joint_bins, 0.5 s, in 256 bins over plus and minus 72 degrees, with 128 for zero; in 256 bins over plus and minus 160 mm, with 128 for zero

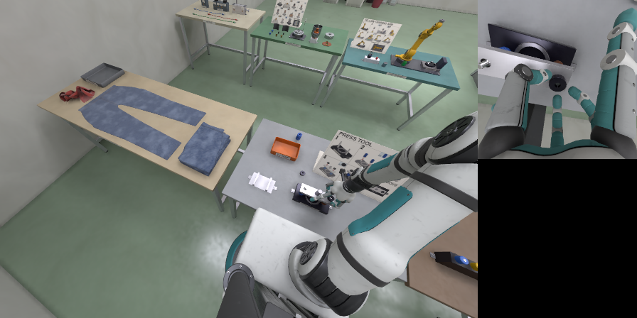R joints 18 35 127 0 18 113, 441 -120 971, 0 0 -100, -64 -77 0, 41, tips 0 -29 146, 109 -36 133, 17 23 146, -17 23 146, -109 -35 133. Torso joints 860. Base. Camera 3 215 1791, 46 22 -86, 42 -91 0

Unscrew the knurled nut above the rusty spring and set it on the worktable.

128 130 127 128 126 214 49 128 130 129 128 128 128 127 126 129 129 126 129 128 128 129 128 128 128 128
